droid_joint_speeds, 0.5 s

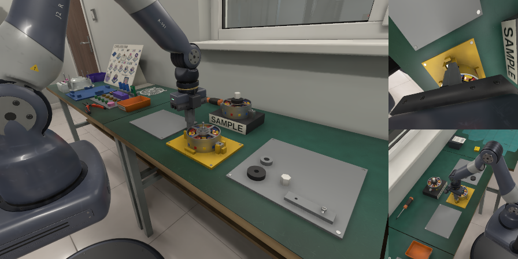R joints -10 38 98 0 44 95, 464 70 49, 0 0 -100, 100 8 0, 0. Torso joints 428. Base. Camera 174 -464 343, 44 78 -45, 85 -52 -6

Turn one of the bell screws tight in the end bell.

[0.00, -0.16, -0.02, 0.00, 0.18, 0.00, 1.00, 0.001, 0.000, 0.000, 0.000]
